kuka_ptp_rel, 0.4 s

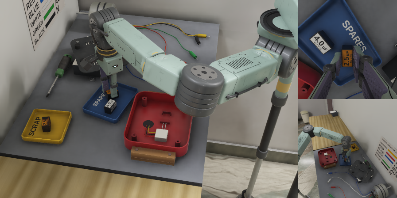R joints -46 104 88 107 76 88 -85, 696 -73 41, -1 0 -100, 41 -91 0, 21. Torso joints 585. Base. Camera 659 885 886, -6 -73 -68, -100 8 0

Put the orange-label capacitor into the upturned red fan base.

PTP_REL {A1 -1.53, A2 3.47, A3 -5.73, A4 -0.54, A5 -4.25, A6 4.39, A7 6.95}
GRIP(0.0)
